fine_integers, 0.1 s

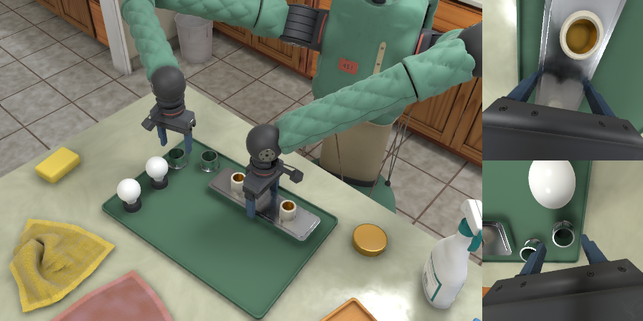R 700 -393 75, 0 0 -100, -2 -100 0, 67. L 759 -114 28, 0 0 -100, 97 -25 0, 90. Camera 1535 154 1004, -65 -27 -71, -39 92 0
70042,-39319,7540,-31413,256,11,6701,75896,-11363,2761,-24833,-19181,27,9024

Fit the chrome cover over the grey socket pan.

70043,-39354,7190,-31412,260,22,6701,75927,-11360,2696,-24860,-19196,52,5955
